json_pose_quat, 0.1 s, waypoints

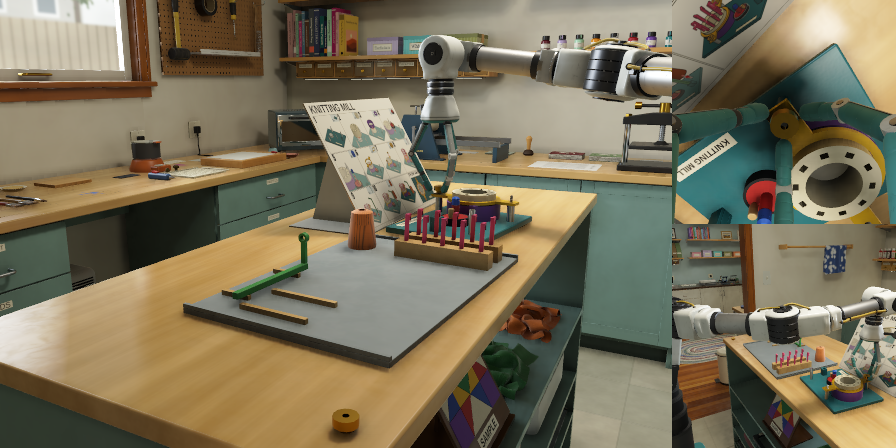R 609 -581 75, -3 1 -100, -98 -18 2, 30, tips 0 -22 199, 19 11 199, -19 11 200. Camera 278 780 311, 39 -89 -23, -92 -40 -1
{"arm": {"position": [0.609, -0.581, 0.075], "rotation": [0.003, 0.767, -0.642, -0.015], "gripper": 0.030, "thumb": [0.000, -0.022, 0.199], "index": [0.019, 0.011, 0.199], "middle": [-0.019, 0.011, 0.200]}}

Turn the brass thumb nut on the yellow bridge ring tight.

{"arm": {"position": [0.608, -0.581, 0.075], "rotation": [0.007, 0.929, -0.369, -0.014], "gripper": 0.029, "thumb": [0.000, -0.021, 0.199], "index": [0.018, 0.011, 0.199], "middle": [-0.018, 0.011, 0.200]}}
